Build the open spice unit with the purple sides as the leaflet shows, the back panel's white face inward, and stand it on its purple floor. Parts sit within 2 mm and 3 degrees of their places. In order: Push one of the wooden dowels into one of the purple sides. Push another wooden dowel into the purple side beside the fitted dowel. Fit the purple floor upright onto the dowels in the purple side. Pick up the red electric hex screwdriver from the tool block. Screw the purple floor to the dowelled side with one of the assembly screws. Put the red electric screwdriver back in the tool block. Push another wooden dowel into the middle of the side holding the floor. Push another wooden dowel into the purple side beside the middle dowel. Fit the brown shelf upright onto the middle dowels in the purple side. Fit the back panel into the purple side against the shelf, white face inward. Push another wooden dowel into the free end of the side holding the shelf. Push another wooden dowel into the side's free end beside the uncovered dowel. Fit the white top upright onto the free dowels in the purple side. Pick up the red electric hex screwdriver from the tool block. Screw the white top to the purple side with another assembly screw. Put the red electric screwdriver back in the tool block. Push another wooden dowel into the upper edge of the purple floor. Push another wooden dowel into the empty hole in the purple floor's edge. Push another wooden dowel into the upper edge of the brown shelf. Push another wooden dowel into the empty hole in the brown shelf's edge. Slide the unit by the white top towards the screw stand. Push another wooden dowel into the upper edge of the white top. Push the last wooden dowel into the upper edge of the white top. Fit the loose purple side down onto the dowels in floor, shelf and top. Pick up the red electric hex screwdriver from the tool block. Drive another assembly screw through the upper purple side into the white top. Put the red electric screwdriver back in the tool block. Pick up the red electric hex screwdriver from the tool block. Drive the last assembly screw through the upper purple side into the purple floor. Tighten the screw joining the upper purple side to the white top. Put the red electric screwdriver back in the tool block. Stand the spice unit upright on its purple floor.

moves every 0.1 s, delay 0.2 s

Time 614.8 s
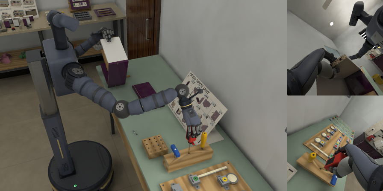C539 R565747480505600501546499411035t515521624i520571625m503572625r488572622l472567610e474722492 L437722676533537413487593535009t515466624i523442625m506442625r490457556l478458551e359767702

R499502500 Lt506454472i495528485
R499503500
R499503500
R499501500
R500502500
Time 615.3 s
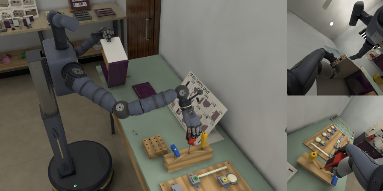C539 R565749480504600501546499411035t515521624i520571625m503572625r488572622l472567610e473723492 L437722676533537413487593535009t515466624i523442625m506442625r490457556l478458551e359767702

hold
hold
hold
hold
hold
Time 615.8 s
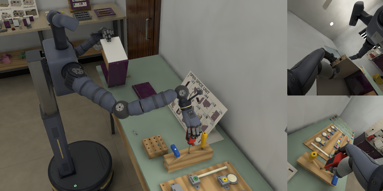C539 R565750480505600501546498411035t514521624i520571625m503572625r488572622l472567610e473723492 L437722676533537413487593535009t515466624i523442625m506442625r490457556l478458551e359767702

R499499500
R499495500
R500490499
R500487499
R499489501
